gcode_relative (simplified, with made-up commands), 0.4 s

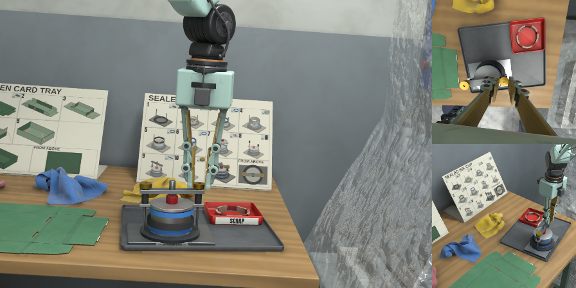R 660 -592 146, 0 0 -100, -10 -99 0, 26. Camera -554 -596 451, 98 -2 -18, -1 -100 7

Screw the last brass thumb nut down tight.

G91 G1 X0.0 Y-0.1 Z-0.3 A0.0 B-0.1 C-22.0 S35.9
